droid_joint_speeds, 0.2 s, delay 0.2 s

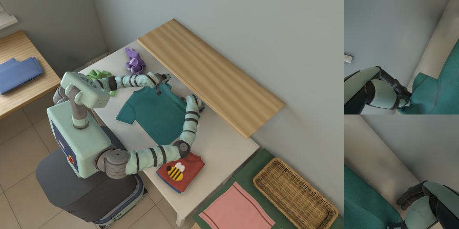R joints 81 42 -55 69 83 -87 67, 686 -169 19, -20 0 -98, 98 0 -20, 34, tips 12 16 104, 18 62 105, 3 62 105. L joints 73 22 -35 93 53 -128 81, 642 86 107, 16 33 -93, -99 7 -14, 0, tips 11 -35 105, 18 -43 106, 3 -39 105. Torso joints 143. Base. Camera 66 -651 1276, 34 39 -86, 76 -65 0

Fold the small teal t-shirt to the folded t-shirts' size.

[-0.09, 0.14, 0.00, 0.31, 0.01, -0.07, 0.18, 0.58, 0.000, 0.000, 0.000, 0.000, 0.000, 0.000, 0.000, 0.000, 0.000, 0.00, 0.00, 0.00, 0.00, 0.00, 0.00, 0.00, 1.00, 0.000, 0.000, 0.000, 0.000, 0.000, 0.000, 0.000, 0.000, 0.000, 0.000, 0.000, 0.000, 0.00]
